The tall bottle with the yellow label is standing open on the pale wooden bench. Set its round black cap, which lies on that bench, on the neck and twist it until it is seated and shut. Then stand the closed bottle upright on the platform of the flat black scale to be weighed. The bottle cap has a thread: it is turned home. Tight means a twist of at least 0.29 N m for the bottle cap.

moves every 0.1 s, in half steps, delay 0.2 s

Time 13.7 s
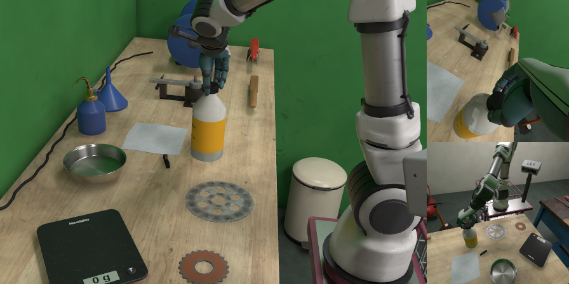C529 R506615531499600501530500595032t514523624i522569625m504571624r488565622e562522442

R506522500498604498500
R506524498498606498500
R506524498498606498500
R506524498498606500500
R506522496498604500500
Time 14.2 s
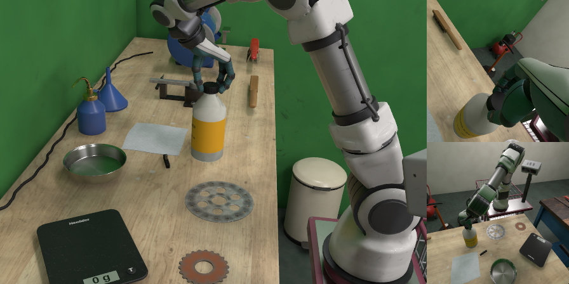C529 R507616532500600501595500532032t514523624i522569625m504571624r488565622e536533447

R504522494496606500500t509530491
R502522494496594500500t511530491r500495499
R500520496498574500500
R500520496500548500500
R500520498500522500500
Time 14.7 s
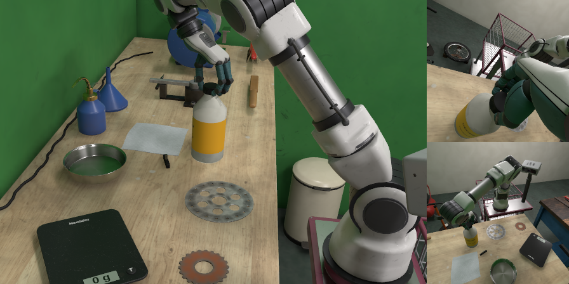C529 R509616532500600500584500446030t502525622i523566624m505574625r487567622e523546460

R498518498500508502500
hold
hold
hold
R500514498
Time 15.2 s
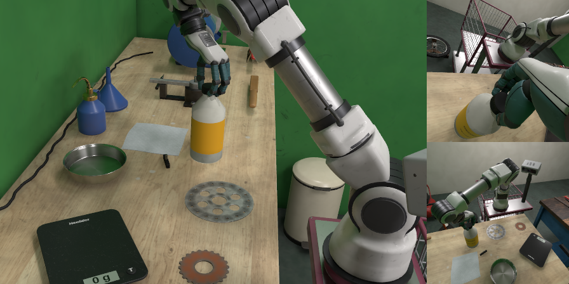C529 R509616532500600499571499430029t499525622i523564624m505573625r487566622e522547463

R500508498t513522495i498490497m499491498r501496499
R500502498t505508499i499497499m500497499r500499500
R500500500t500499500i500501500m500501500r500501500
R502498500t500497500i500503500m501503500r500503500
R502498498502500500500t500495500i500505500m500505500r500505500
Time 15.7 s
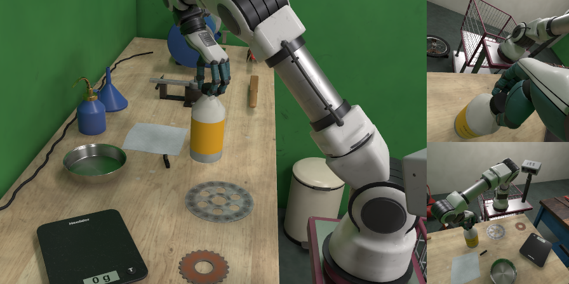C529 R509616532500600499571499430030t499524622i523565624m504574625r487567623e522547463

R502498496504494500500t507482501i500520501m500515500r500522498
R502496496508484500500t512472502i499533501m499524501r501526500
R502494494512476500500t512471501i498530500m499524500r501532499
R502496492514470500500t509481499i498517499m499517499
R502498492514466502500t505492499i499506499m500508499
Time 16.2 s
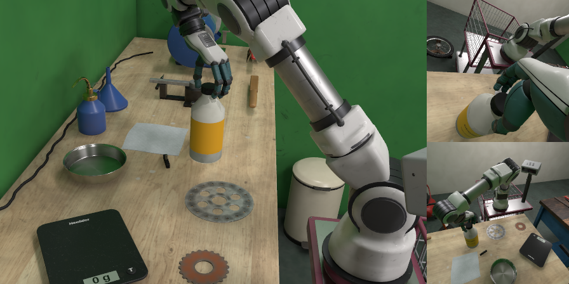C529 R508616532500600502575501433066t505507623i523586626m505590626r487587622e522546461

R504498492514464502500t503498500i500504499
R504498494516464500500
R504496494516464500500t501500500
R502496492516464500500
R504498492516464500500
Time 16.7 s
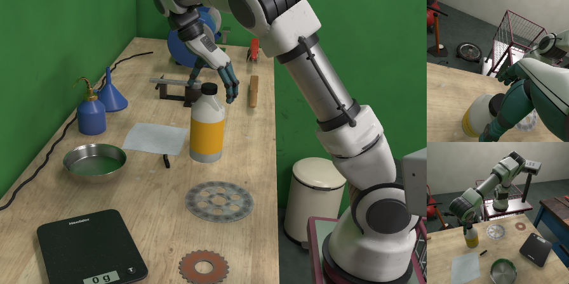C529 R508616531497599514591508459096t514488623i521605624m504606625r487607622e527540451

R504500492514464500500
R504500494514466500500e537474473
R504500494516464500500
R504500494516464500500
R504502492516464500500
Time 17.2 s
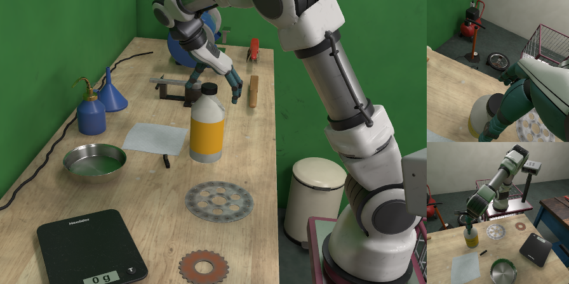C529 R509617530491596525599511492096t515488623i521606624m504606625r487607622e535533441

R504504494516464502500
R504502494514466502500
R504504494514464500500
R504506492514464500500
R504506494516464500500
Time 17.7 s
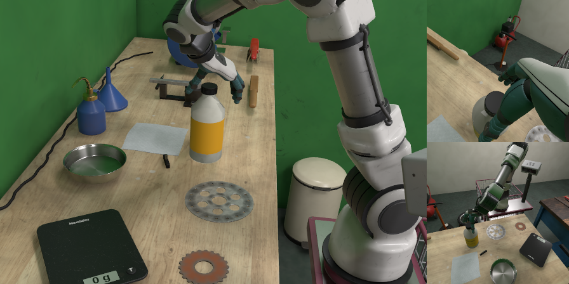C529 R509618530481592533596511526096t515488623i521606624m504606625r487607622e547527435

R506504496516466502500
R504506494516466502500
R504504494514470500500
R504504496512474500500
R504502496508478500500
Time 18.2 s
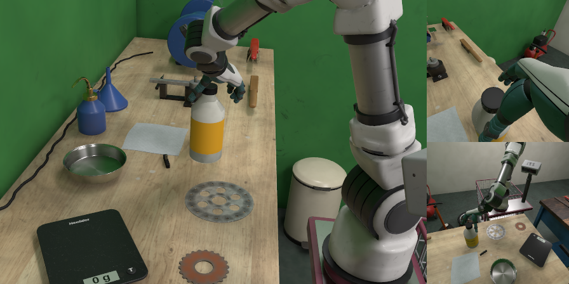C529 R509620529469588537583505556096t515488623i521606624m504606625r487607622e557523433

R504502496508482500500
R502500496504490500500
hold
hold
hold
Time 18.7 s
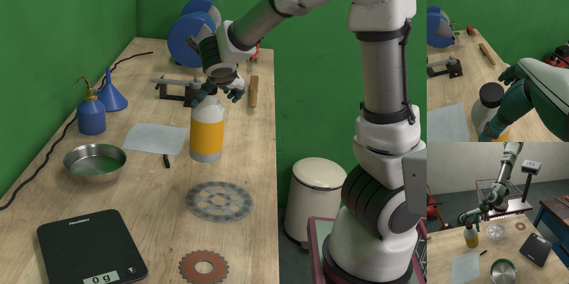C529 R509622528463585537571500571096t515488623i521606624m504606625r487607622e562522432

hold
hold
hold
R502496498
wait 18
R498510500
R492526504
R492536504502498500500
R494538502
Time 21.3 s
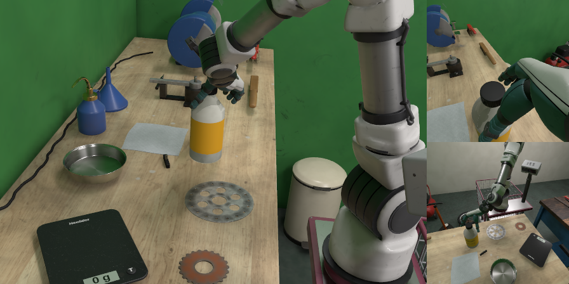C529 R508624529463585537571500570096t515488623i521606624m504606625r487607622e561522432

R498532500
R502526498
R504514496
hold
hold
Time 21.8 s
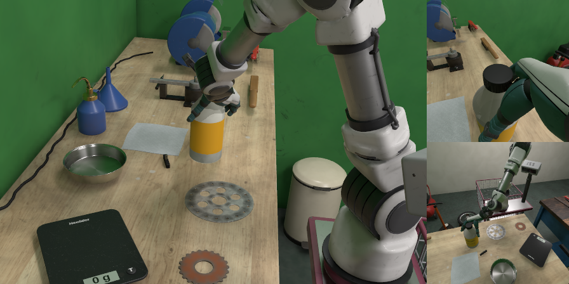C529 R507633530463585538570499571096t515488623i521606624m504606625r487607622e548527429

Rt500504501i500492501m500495500r500495500
Ri500491501
Ri500492501m500495500r500496500
Ri500494500m500495500r500496500
Ri500494500m500495500r500496500
Ri500499500m500495500r500496500
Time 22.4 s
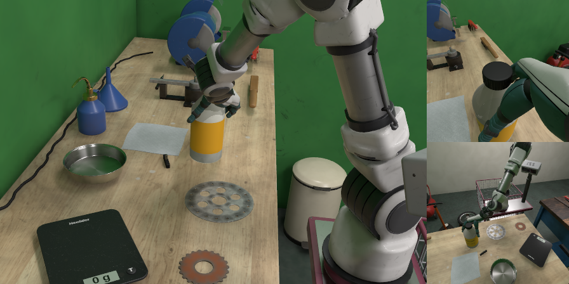C529 R507633529463585538570500571096t515489623i521597625m504602625r488602622e547527429

Rm500495500r500496500
Rm500495500r500495500
Rt499502501i499497500m500499500r500492500
R500496498t500510502i499492501m500498500
Rt500519503i499488501m500495500
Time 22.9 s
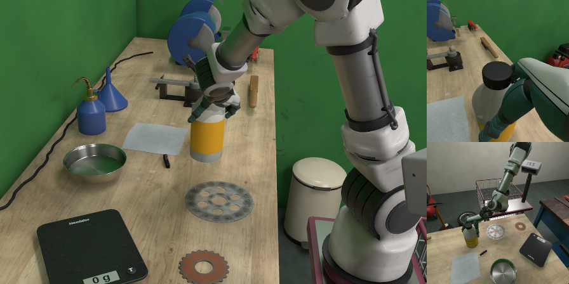C529 R507633530463585538570500571089t516492624i521596625m504595625r488596622e547527429

Rt501524503i500485501m500493500
Ri500485501m500492500
Rt501520502i500483501m500490500r500496500
Rt501518501i500482500
hold
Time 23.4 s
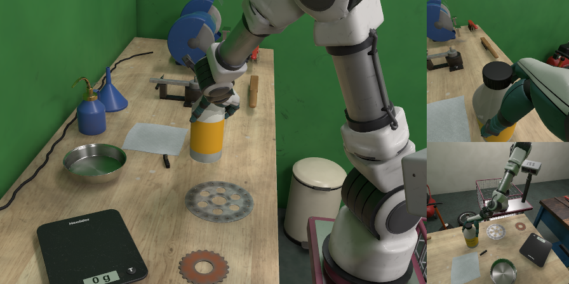C529 R507633530463585538570499571080t515499626i521594625m504594625r488590622e547527429

Rt501519501r500497500
R500494498
R496476492
R490452488500496502500
R483428478500494502500
